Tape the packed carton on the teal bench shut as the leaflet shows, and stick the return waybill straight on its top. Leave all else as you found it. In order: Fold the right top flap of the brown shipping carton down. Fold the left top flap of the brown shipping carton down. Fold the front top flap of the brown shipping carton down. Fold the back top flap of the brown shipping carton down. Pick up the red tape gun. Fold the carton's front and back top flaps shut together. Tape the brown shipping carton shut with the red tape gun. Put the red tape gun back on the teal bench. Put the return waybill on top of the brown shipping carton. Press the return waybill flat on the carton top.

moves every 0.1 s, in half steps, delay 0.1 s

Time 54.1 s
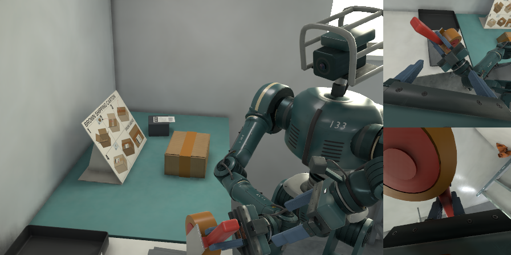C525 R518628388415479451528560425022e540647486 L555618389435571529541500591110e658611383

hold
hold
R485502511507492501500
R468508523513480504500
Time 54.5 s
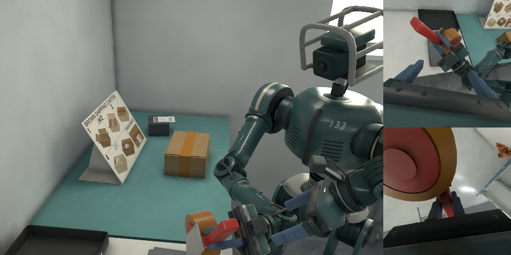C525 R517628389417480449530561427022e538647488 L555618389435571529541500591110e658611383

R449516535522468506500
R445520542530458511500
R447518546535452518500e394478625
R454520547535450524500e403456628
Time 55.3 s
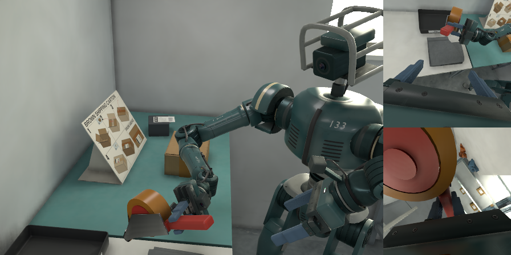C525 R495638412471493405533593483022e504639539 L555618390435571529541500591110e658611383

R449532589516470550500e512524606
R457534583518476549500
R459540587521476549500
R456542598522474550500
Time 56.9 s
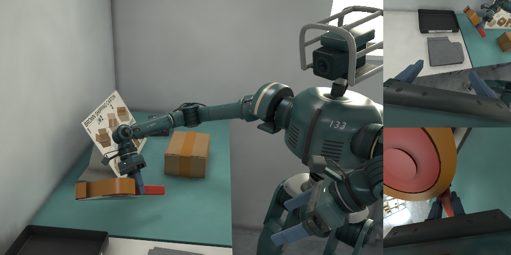C525 R463680501533585458443553563022e506632568 L555618390435571529541500591110e658611383

R465530568558524504500
R467522562557530506500
R470516557553532505500
R475514548544532505500
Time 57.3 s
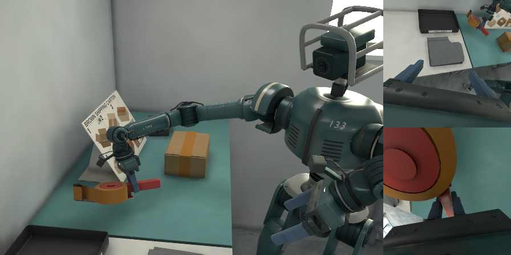C525 R457686516528596493459518590022e503630563 L555618390435571529541500591110e658611383

R480518533533526506500
R487524520520516505500
R493534507510508504500
R497546500
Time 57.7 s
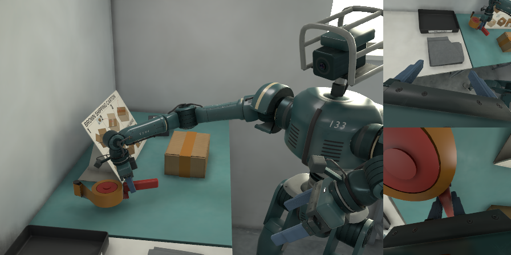C525 R454692522526596507472500596022e502631558 L555618390435571529541500591110e658611383

R499548499
R499536499
R499526499
R499518499
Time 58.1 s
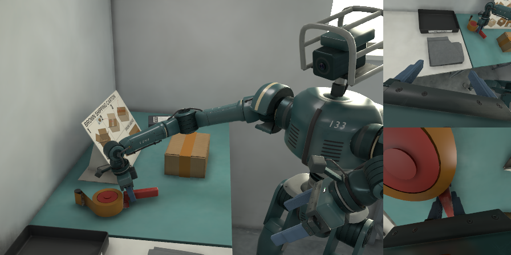C525 R454701522526596508472500596022e503634555 L555618390435571529541500591110e658611383

R500512500
R500512500
hold
hold
R497500500501500501500
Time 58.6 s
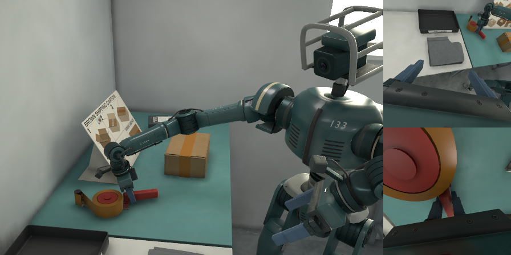C525 R454701522525596507472500596022e503634555 L555618390435571529541500591110e658611383

hold
hold
hold
R500498500501500501500
hold
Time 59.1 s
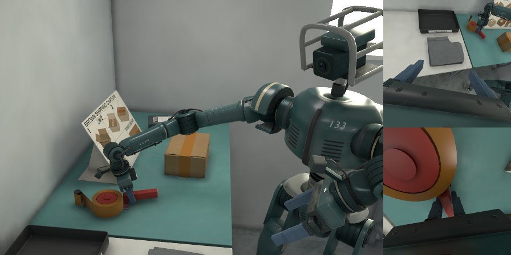C525 R454701522526596508472500596022e503634555 L555618390435571529541500591110e658611383

hold
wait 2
R500498500501500501500
hold
hold
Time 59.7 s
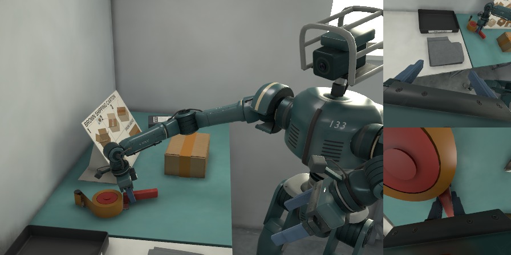C525 R454701522526596509472498596022e503634555 L555618390435571529541500591110e658611383

hold
R500500500499500499528
hold
hold
hold
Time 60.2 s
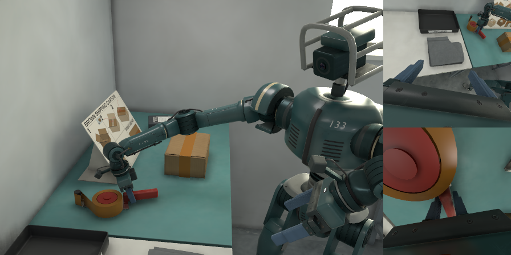C525 R454701522526596508472499596037e503634554 L555618390435571529541500591110e658611383

hold
hold
hold
hold
R500498500499500501500
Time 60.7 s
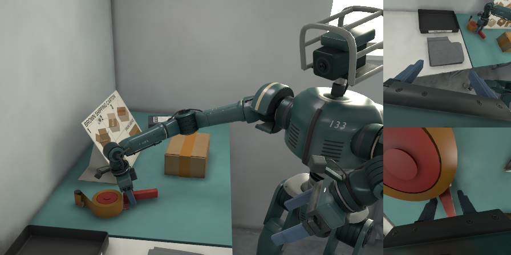C525 R454701522526596508472499596050e503634554 L555618390435571529541500591110e658611383

R496494499496500502500
R491482498
R487460496
R486448495496498502500
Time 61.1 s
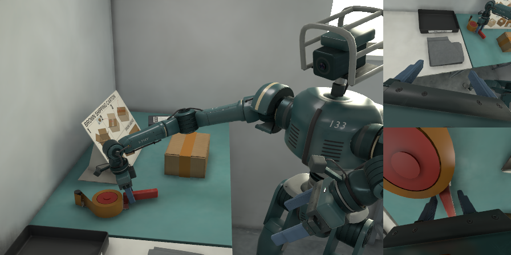C525 R452696521526596506472501596050e502632555 L555618390435571529541500591110e658611383

R490456491486494503500
R497474489473488508500
R499484486460482515500
R499484483447480519500
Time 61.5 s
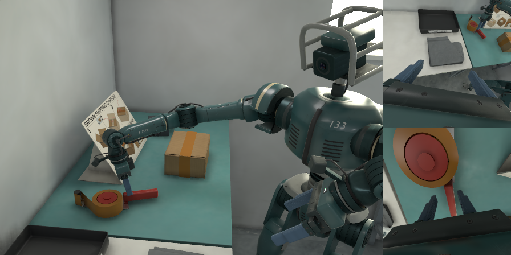C525 R451690519519598490463517592050e504630564 L555618390435571529541500591110e658611383

R498480479440484521500
R496476478436490523500
R495470476435498524500
R493464475433504526500
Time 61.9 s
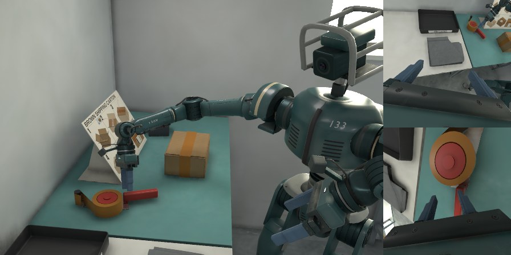C525 R450684514504585448451547573050e511628582 L555618390435571529541500591110e658611383

R492462473435508527500
R489462474438514527500
R485462475443522524500
R481462477449530521500
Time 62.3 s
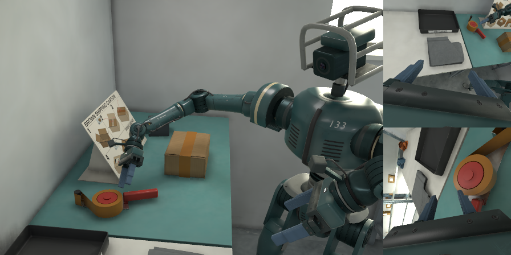C525 R447676508482552416445565552050e517625593 L555618390435571529541500591110e658611383

R476462473451540518500
R469462469455548513500
R458468459460552502500
R448472447463552490500
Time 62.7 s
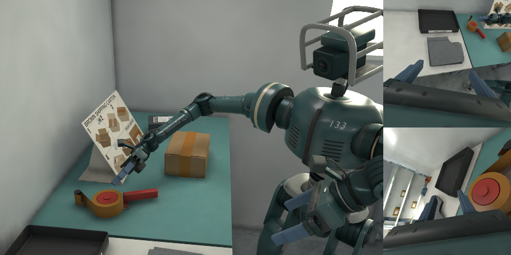C525 R440668501449521417455576547050e522635594 L555618390435571529541500591110e658611383

R439480428462542479500
R434490410459532474480
R432494397456532471500
R434498394457534467500
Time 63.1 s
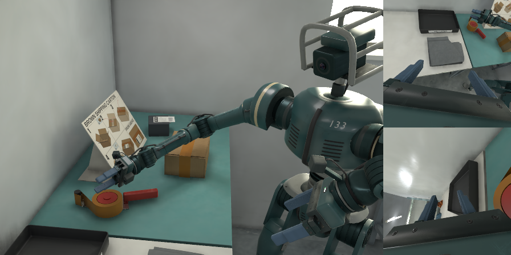C525 R426666483429509430483594530040e519654574 L555618390435571529541500591110e658611383

R446500396471530460500e478534361
R456502403487524455500
R471500425495512463500
R484498450497504476500
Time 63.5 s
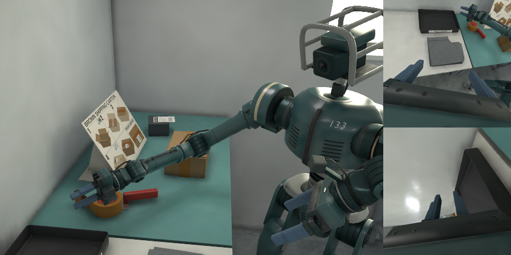C525 R416667464422522441515597516030e513655549 L555618389435571529541500591110e658611383

R490496475498500487500
R497496492
hold
hold
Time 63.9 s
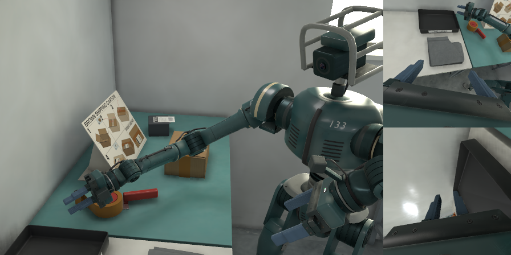C525 R415667461423526441521597515030e511652546 L555618390435571529541500591110e658611383

hold
hold
hold
R497498500
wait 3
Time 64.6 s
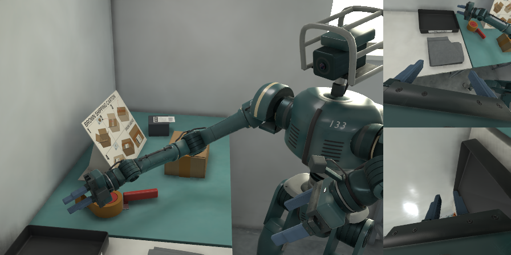C525 R415666461423526441521597515030e510652546 L555618390435571529541500591110e658611383

B499499499
B496497496
B491493492
B485488488
B479484483
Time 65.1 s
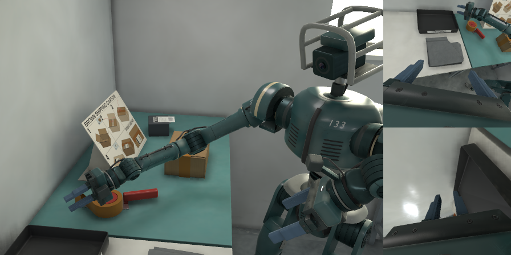C525 R414666467422526443521597515030e512652553 L553618394436571530543500590110e656611387

B474480479
B470477475
B467474472
B463472469
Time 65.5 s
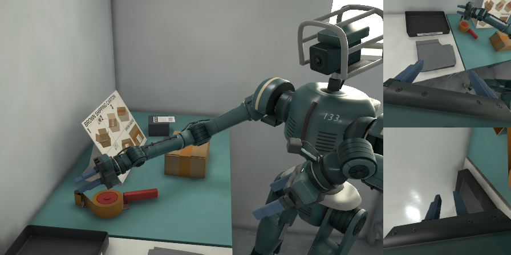C525 R414666492419526447522597514030e516652570 L549618411438571534548500588110e651611397

B460470467
B457468465
B455466462
B454465461
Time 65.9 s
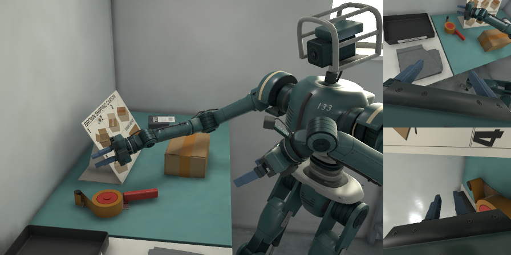C525 R418666542413526457523597511030e530652612 L543618445442571541558500582110e641611422

B453465461
B452465461
B452465461
B454465462
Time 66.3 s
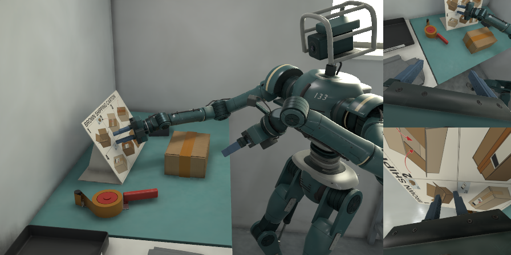C525 R429666592409526468524597508030e549652649 L540618481448571547567500574110e636611447

B456467463
B458468465
B461471468
B464473470
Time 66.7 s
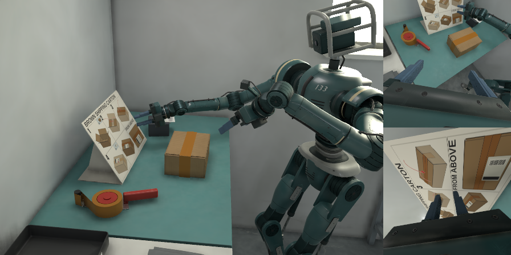C525 R444666638406526478525597505030e568652679 L542617515453571553575501566110e633611469

B468476473
B473479477
B477482481
B482486484
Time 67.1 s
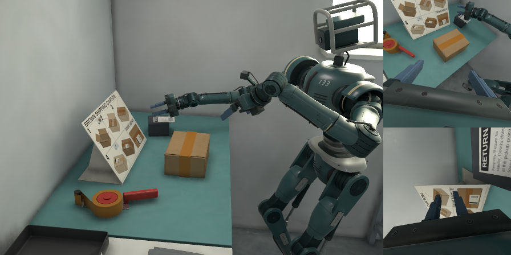C525 R457666668404526486525597503030e584652698 L546617538457571556580501560110e633611484

B487490488
B492494493
hold
hold
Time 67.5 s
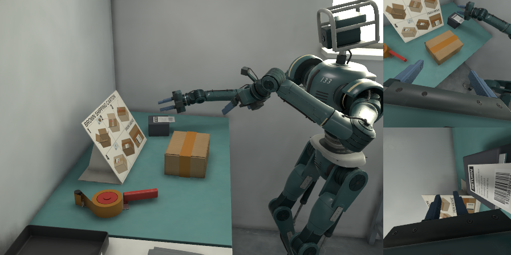C525 R463666680404526489526597503030e589652704 L548617547459571558582501557110e633611489

hold
hold
hold
R517504508499500501500
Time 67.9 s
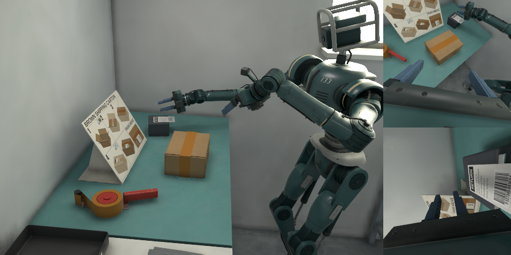C525 R463666679404526489526597503030e589652704 L548618547459571558582500557110e633611489

R538512515496500502500
R562520521494500500500
R580526525494500500500
R587536523
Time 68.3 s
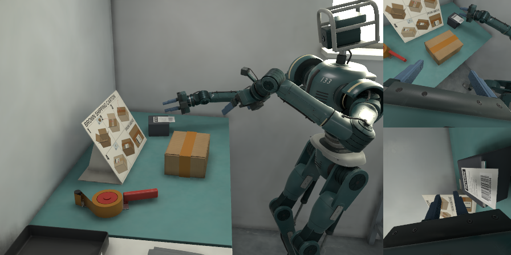C525 R473670683404525488525597500030e601658712 L548618547459571558582500557110e633611489

R583544519
R560550511506500500500
R529548504508500500500
R494540497
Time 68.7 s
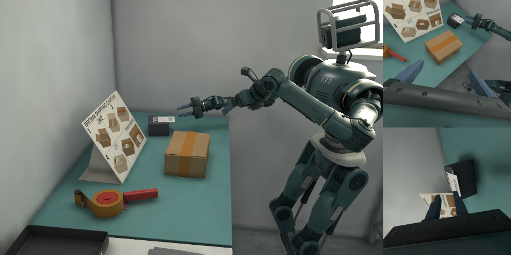C525 R489679686404525488525597502030e613664716 L548617547459571558582500557110e633611489

R470532494
R463520493
R466508496
R473502497
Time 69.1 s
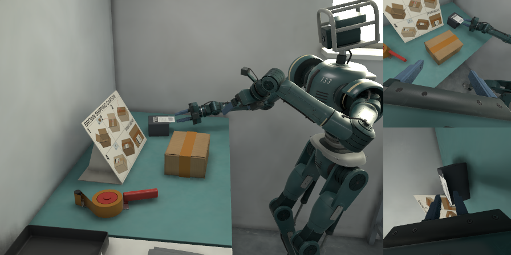C525 R483685685404526489525597503030e607665710 L548618547459571558582500557110e633611489

R481500497
R490500499
hold
hold
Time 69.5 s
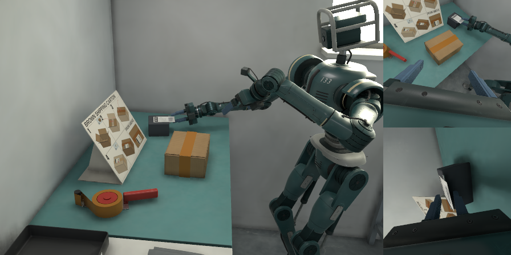C525 R479685685404526489525597503030e605664709 L548618547459571558582500557110e633611489

R501500499500500500470
hold
R500500500
hold
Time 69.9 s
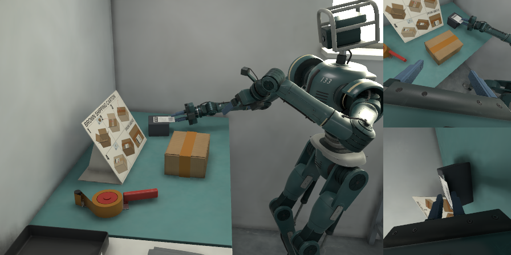C525 R479685685404526489525597503012e605664709 L548618547459571558582500557110e633611489

hold
hold
hold
hold
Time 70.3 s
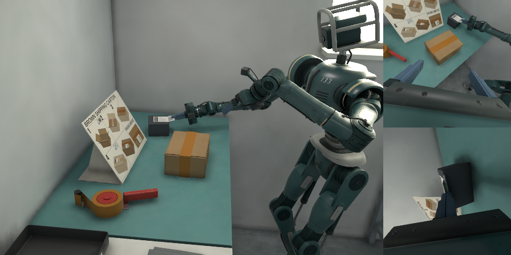C525 R479685685404525489525597502000e605664709 L548618547459571558582500557110e633611489

hold
R500500500
R500498500
hold
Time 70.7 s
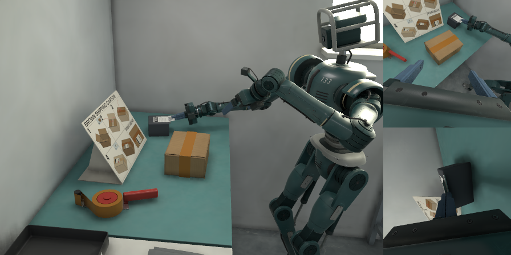C525 R479685685404525489525597503000e605664709 L548618547459571558582500557110e633611489

hold
R500482500
R500466500
R503454500
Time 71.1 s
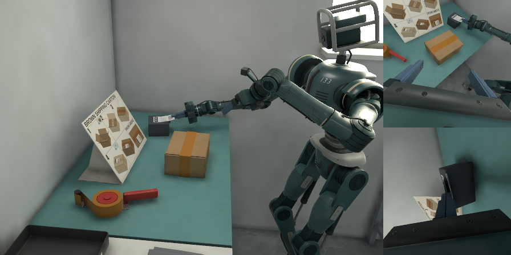C525 R479681685404526489525597503000e604662711 L547618547459571558582500557110e633611489

R503448500500498500500
R501452499
R503464494497498503500
R515476478492496512500
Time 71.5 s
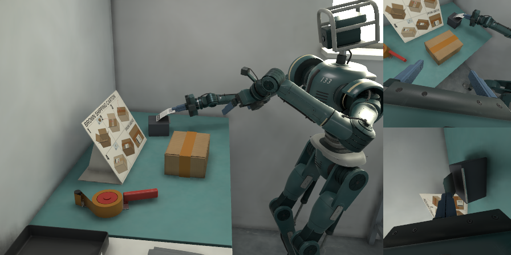C525 R480671684404525487525597502000e604658715 L548618547459571558582500557110e633611489

R529484462487492520500
R544486437480478525500 L497504503500502500500
R554482417477460528500 L490512508500504500500
R557480408480450528500 L477530519501508499500
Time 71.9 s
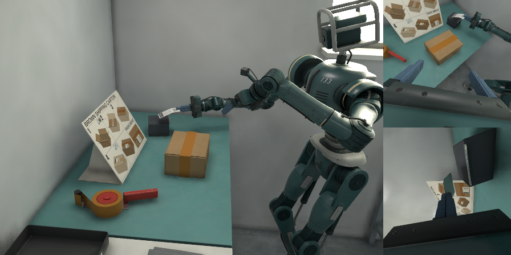C525 R489668670405505469508599492000e612665713 L547619548460571558583500556110e632611489

R558480404484444526500 L462548530501514499500
R557482395491438524500 L447568541501518499500
R557484390498436520500 L436580547501518499460
R556488388508436512500 L433584550501518499460
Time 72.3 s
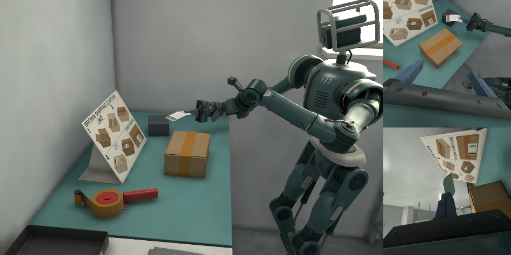C525 R501663648429486431495599485000e608660717 L536633556469570564589498545107e621617497

R553492389517436505500 L433586550500516500460
R549496387527436497500 L432588551499514501460
R544502389534442493500 L432588551499512501460
R538504399538452491500 L437580548500508503460
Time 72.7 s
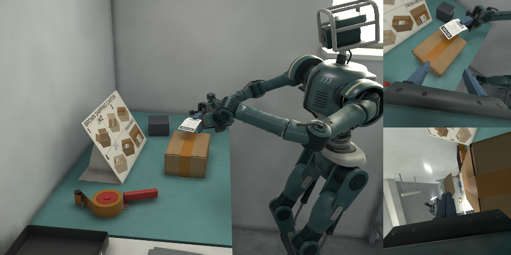C525 R511662623467500406500600500000e592646713 L521652568477571567594498534071e607623514

R531504412538462491500 L448568542500504503460
R523502437529474494500 L463550531497502503466
R514502458520484496500 L477532519
R505502480511494499500 L488514508
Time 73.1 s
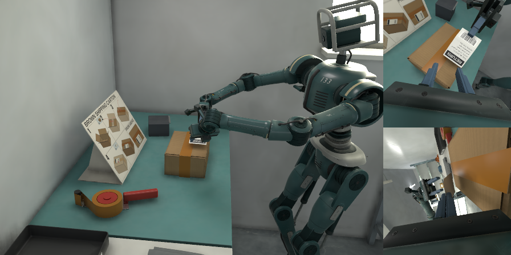C525 R516663608488522403503597522000e581636706 L513664575478571567595500531035e600626527

L496504502
hold
hold
hold
hold
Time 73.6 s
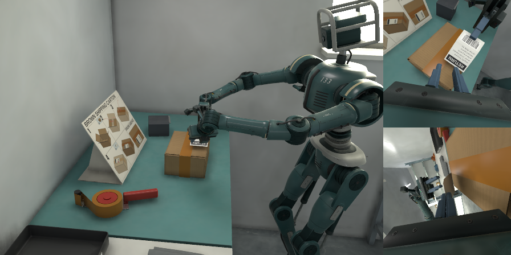C525 R516663607489524404502597524000e580635705 L513665575478571567595500532028e599626528

L499500499
R501500499
hold
R500502500
hold
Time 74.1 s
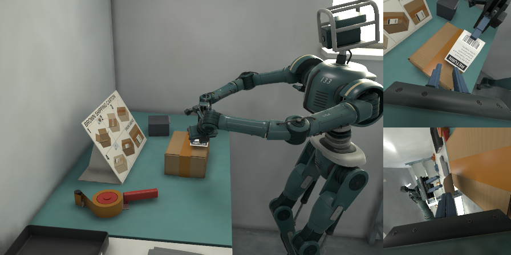C525 R516663607489524404502597524000e581635705 L513665575477571567595500532028e599626528

hold
R495516506 L502504513
R489534512 L504512528
R488542513 L506528546
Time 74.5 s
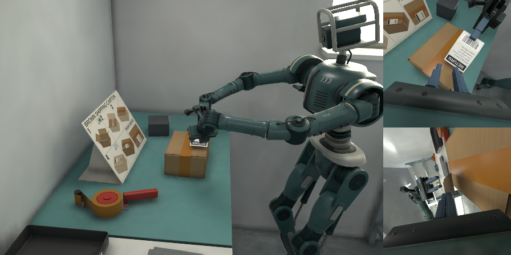C525 R516666608488524404502597524000e581637704 L513665577477571567595500532028e599627529

R492542512 L507538555
R496536507500502500500 L505542548
R500530503 L504540534
R501518501 L502536521
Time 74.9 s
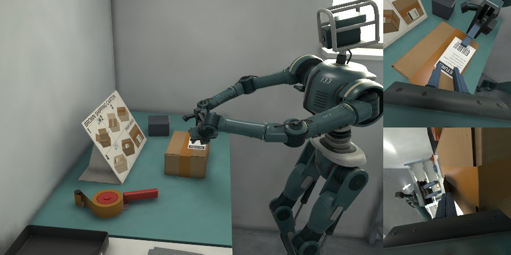C525 R514674610488524404503597524000e581641702 L514673588478571567595500532028e599632532

R500508503500500500513 L502528513
R499502501 L500522508
L500516503
L500512503
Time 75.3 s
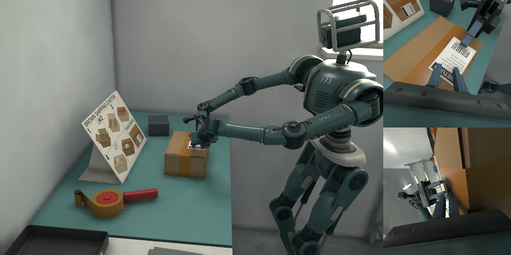C525 R514675610488523404502597523012e582642702 L515678590477571567595500532028e599634534

R499508504
R501508514
R501508528
R502506545 L500508497
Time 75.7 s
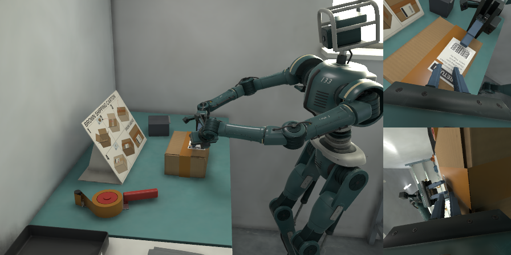C525 R515675611488523403502597523012e582642703 L515678591477570568595500532028e599634534

R502506554 L500504500
R504500561 L500490508
R506492565e516476542 L501478520
R506474571 L503484538
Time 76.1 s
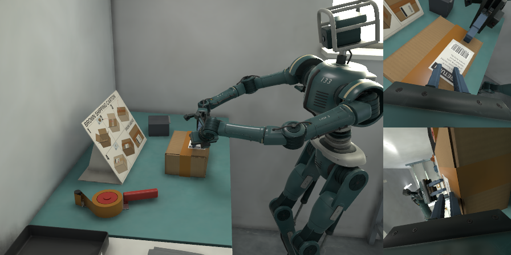C525 R516674622488524404503597523013e586639711 L515677592478571567595500532028e599633534

R507460569 L505502548
R505464554 L503518532
R503472532 L502524513
R502486513 L500518500
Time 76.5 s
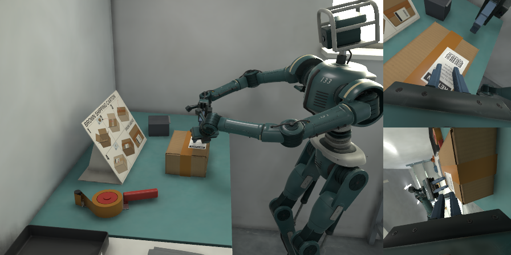C525 R517667635487524404502597524013e590634719 L516678600478571567595500532028e599634537

R500496503 L500506500
L500494506
L501480514
R500500500 L503480535
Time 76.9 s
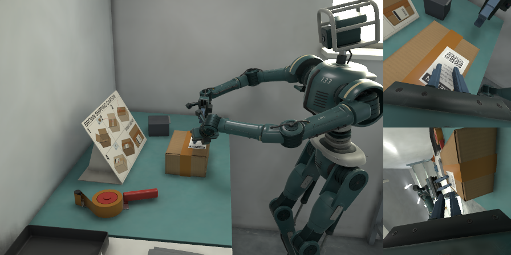C525 R517666636488524404503597524013e590633719 L516678601478571567595500532028e598633537

L505498548
L503518535
L501528514
L500520503
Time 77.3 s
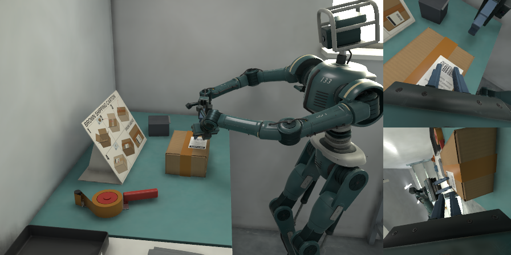C525 R517666636488524404503597524013e590633719 L516678608477571567595500532028e597634541

hold
hold
hold
hold
